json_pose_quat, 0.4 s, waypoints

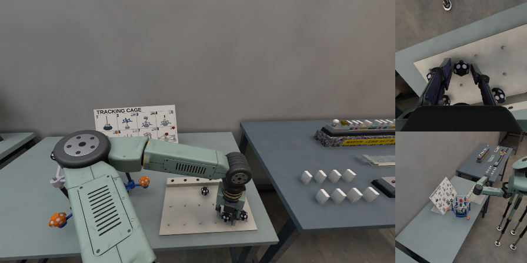R 486 -193 30, 0 0 -100, 50 87 0, 43. Base. Camera 242 -22 582, 81 -21 -55, -25 -97 0
{"arm": {"position": [0.486, -0.193, 0.030], "rotation": [0.002, -0.260, -0.966, -0.001], "gripper": 0.043}, "base": [0.000, 0.000, 0.000]}

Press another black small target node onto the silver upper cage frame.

{"arm": {"rotation": [0.002, -0.259, -0.966, 0.000], "gripper": 0.003}}
